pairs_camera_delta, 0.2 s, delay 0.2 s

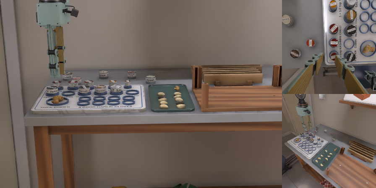R -300 -89 1652, 1 96 28, -15 28 -95, 46. Camera 472, -1 -96 -29

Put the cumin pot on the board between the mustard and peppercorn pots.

position x=+8 y=-28 z=+98 rotation rx=+0.8 ry=+0.0 rz=-0.2
